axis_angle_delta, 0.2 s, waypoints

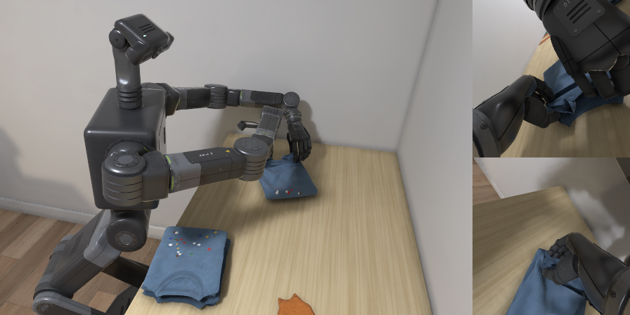R 423 252 39, 2 -23 -97, -7 97 -23, 27, tips 15 26 125, 21 68 125, 4 68 126, -13 68 121, -28 70 109. L 554 262 43, 2 -23 -97, -8 97 -23, 28, tips 15 -25 124, 21 -68 125, 4 -68 125, -12 -68 122, -27 -70 109. Base. Camera 236 -894 791, 6 84 -54, 100 -8 -1

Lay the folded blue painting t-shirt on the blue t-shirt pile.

right position: -0.2 0.6 0.2; rotation: 1.00 -0.02 0.00 0.9; gripper: 2.7; thumb: 0.0 -0.1 0.0; index: 0.0 0.0 0.0; middle: 0.0 0.0 0.0; ring: 0.0 0.0 0.0; little: 0.0 0.0 0.0
left position: -0.2 0.6 0.2; rotation: 1.00 -0.03 0.00 0.9; gripper: 2.8; thumb: 0.0 0.1 0.0; index: 0.0 0.0 0.0; middle: 0.0 0.0 0.0; ring: 0.0 0.0 0.0; little: 0.0 0.0 0.0
base: 0.0 0.0 0.0
